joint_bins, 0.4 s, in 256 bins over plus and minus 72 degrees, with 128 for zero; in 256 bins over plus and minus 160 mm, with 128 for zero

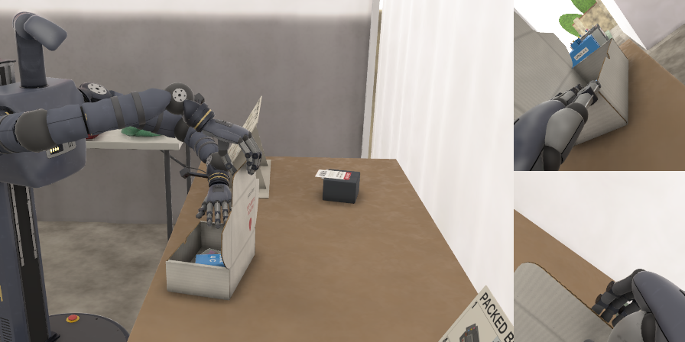R joints 105 23 -91 64 75 -55 31, 750 -101 1070, 23 4 -97, 93 27 24, 27, tips 15 26 124, 21 68 125, 4 68 126, -12 69 121, -27 70 109. L joints 62 43 -75 91 98 -31 -34, 585 71 807, 17 -32 -93, -42 84 -36, 31, tips 56 -104 74, 27 -145 95, 4 -154 101, -18 -148 93, -40 -121 88. Torso joints 601. Base. Camera 1279 -1286 1516, -36 87 -33, 92 39 1

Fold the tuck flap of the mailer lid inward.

128 128 128 128 128 128 128 72 128 128 128 128 128 128 128 128 128 128 128 128 128 128 128 127 128 128 128 128 128 128 78 128 128 128 128 127 127 128 128 128 128 128 128 128 128 128 128 128 128 128
